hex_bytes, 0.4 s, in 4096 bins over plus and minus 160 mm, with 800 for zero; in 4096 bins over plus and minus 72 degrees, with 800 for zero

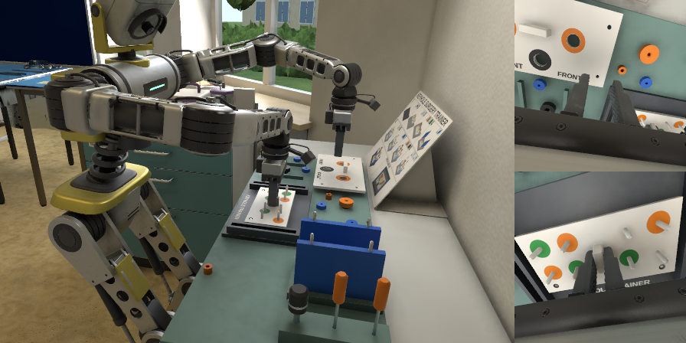R 52 442 870, 0 100 0, -20 0 -98, 11. L 239 353 1016, 0 100 0, -20 0 -98, 30. Base. Camera 496, 1 39 92, 100 -2 0

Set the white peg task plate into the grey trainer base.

7F6802853800800800FF6800800800800800800B9F800800800
